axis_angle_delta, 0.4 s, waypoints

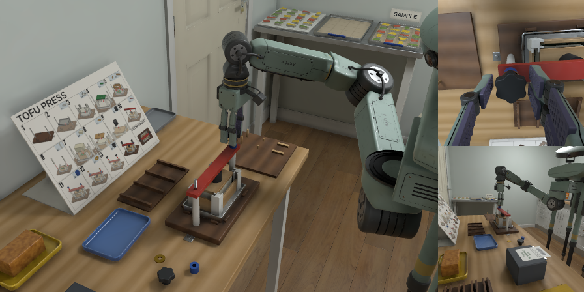R 657 -160 176, 0 0 -100, 6 100 0, 47. Base. Camera 235 795 802, 37 -76 -54, -89 -45 1

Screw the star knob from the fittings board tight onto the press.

position: 0.0 0.0 0.0; rotation: 0.00 -0.01 1.00 2.2; gripper: 2.4
base: 0.0 0.0 0.0
